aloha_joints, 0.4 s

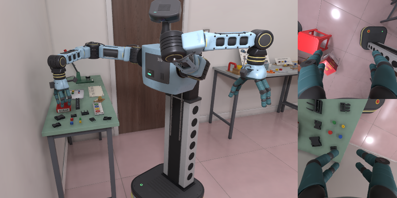R joints 99 47 -101 82 98 -87 -56, 543 -266 159, -1 1 -100, -1 100 1, 40, tips 19 -27 130, 19 29 131, -19 29 131, -19 -29 131. L joints 115 8 61 129 -124 -92 -55, 76 496 296, 0 0 -100, 0 -100 0, 112, tips 19 66 131, 19 -66 131, -19 -66 131, -19 66 131. Torso joints 657. Base. Camera 879 855 590, -60 -72 -36, -77 64 0
[2.003, 0.148, 1.069, 2.252, -2.171, -1.609, -0.951, 1.00, 0.019, 0.066, 0.131, 0.019, -0.066, 0.131, -0.019, -0.066, 0.131, -0.019, 0.066, 0.131, 1.734, 0.814, -1.763, 1.429, 1.702, -1.514, -0.982, 0.36, 0.019, -0.027, 0.130, 0.019, 0.029, 0.131, -0.019, 0.029, 0.131, -0.019, -0.029, 0.131, 0.657, 0.000, 0.000, 0.000]

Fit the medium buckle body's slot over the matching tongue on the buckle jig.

[2.003, 0.149, 1.068, 2.251, -2.171, -1.609, -0.952, 1.00, 0.019, 0.066, 0.131, 0.019, -0.066, 0.131, -0.019, -0.066, 0.131, -0.019, 0.066, 0.131, 1.549, 0.766, -1.814, 1.102, 1.673, -1.335, -1.264, 0.39, 0.019, -0.029, 0.130, 0.019, 0.030, 0.131, -0.019, 0.030, 0.131, -0.019, -0.030, 0.131, 0.657, 0.000, 0.000, 0.000]
